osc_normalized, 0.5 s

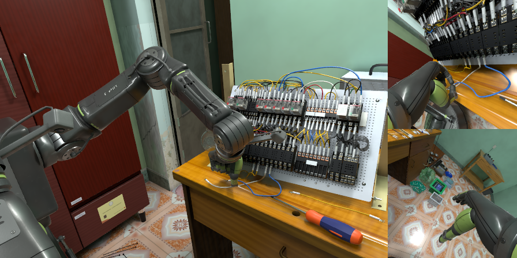R 522 32 165, 0 0 -100, 100 0 0, 96, tips 15 -12 123, 21 106 124, 4 106 125, -13 107 122, -28 104 102. L 395 488 18, -5 -1 -100, 74 -67 -3, 0, tips 18 -38 106, 19 -53 107, 7 -45 64, -10 -42 57, -22 -42 52. Camera 767 28 425, -68 63 -38, 71 69 -12

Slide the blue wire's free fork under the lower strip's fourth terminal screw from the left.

[0.000, 0.000, 0.000, 0.000, 0.000, 0.000, -1.00, 0.000, 0.000, 0.000, 0.000, 0.000, 0.000, 0.000, 0.000, 0.000, 0.000, 0.000, 0.000, 0.000, 0.000, 0.000, 0.007, 0.004, 0.067, -0.030, 0.014, -0.231, 1.00, 0.001, -0.032, -0.012, 0.000, 0.022, -0.012, 0.000, 0.000, -0.006, -0.006, -0.004, -0.008, -0.002, -0.004, -0.007]
